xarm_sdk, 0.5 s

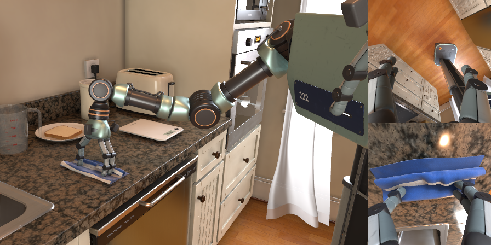R 610 -378 930, 13 15 -98, -66 75 3, 97, tips 0 -58 145, 12 56 147, -12 56 147. L 314 326 1293, 0 0 -100, 0 -100 0, 126, tips 0 75 145, 12 -74 147, -12 -74 147. Camera 638 617 1404, -28 -91 -32, -96 28 5
right.set_servo_cartesian([609.8, -378.3, 929.6, 178.2, 11.5, -138.9])
right.set_gripper_position(654)
right.move_thumb(0.0, -57.8, 145.3)
right.move_index(11.5, 56.2, 146.7)
right.move_middle(-11.5, 56.4, 146.8)
left.set_servo_cartesian([313.8, 326.4, 1292.9, -180.0, 0.1, -0.1])
left.set_gripper_position(850)
left.move_thumb(0.0, 75.2, 145.4)
left.move_index(11.5, -74.1, 146.5)
left.move_middle(-11.5, -74.1, 146.5)

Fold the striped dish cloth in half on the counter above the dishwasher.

right.set_servo_cartesian([601.3, -388.0, 929.4, 178.1, 11.5, -138.9])
right.set_gripper_position(656)
right.move_thumb(0.0, -57.7, 145.4)
right.move_index(11.5, 56.6, 146.6)
right.move_middle(-11.5, 56.2, 146.6)
left.set_servo_cartesian([314.1, 326.4, 1292.8, -180.0, 0.1, -0.1])
